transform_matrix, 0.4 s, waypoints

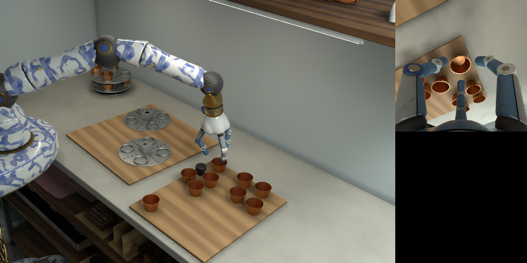R 561 -435 77, 13 -6 -99, 57 -81 13, 61, tips 0 -38 146, 34 20 147, -34 19 147. Base. Camera -442 -1293 917, 63 60 -50, 70 -71 4
matrix: 0.810 0.570 0.134 0.561 0.581 -0.811 -0.064 -0.435 0.073 0.130 -0.989 0.077; gripper: 0.061; thumb: 0.000 -0.038 0.146; index: 0.034 0.020 0.147; middle: -0.034 0.019 0.147
base: 0.000 0.000 0.000

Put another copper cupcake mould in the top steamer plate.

matrix: 0.825 0.549 0.137 0.560 0.560 -0.825 -0.070 -0.444 0.075 0.134 -0.988 0.071
